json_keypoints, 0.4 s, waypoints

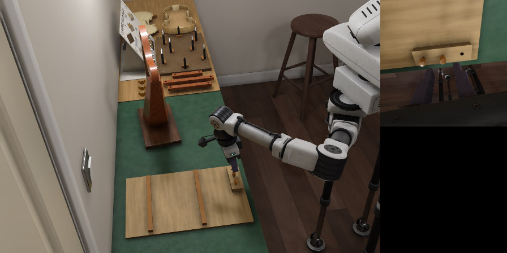R 660 -45 85, -17 3 -99, -13 -99 0, 32. Camera 1131 997 1166, -23 -75 -62, -94 34 -7
{"arm": {"points": [680.4, -48.5, 203.7, 663.3, -19.3, 85.6, 656.6, -71.3, 85.4]}}

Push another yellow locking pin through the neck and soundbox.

{"arm": {"points": [680.8, -47.5, 168.4, 663.8, -18.3, 50.3, 657.2, -70.3, 50.1]}}
